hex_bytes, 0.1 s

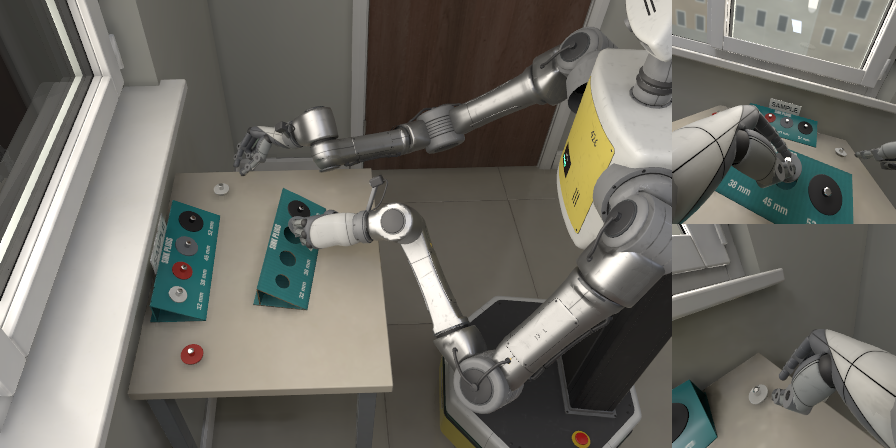R -239 984 1064, -61 69 -39, -54 0 84, 7, tips 16 34 134, 17 67 135, 7 47 80, -11 43 71. L -81 949 848, -50 61 62, 85 20 49, 1, tips 16 -38 134, 19 -60 135, 7 -49 68, -11 -47 60. Base. Camera 1838, -1 75 66, 100 1 0

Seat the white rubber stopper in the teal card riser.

800800800800800800EF78008008008008008008008008008008008007E280282C7FB80F802FF880180C8038017F4805800800800800800800800800800
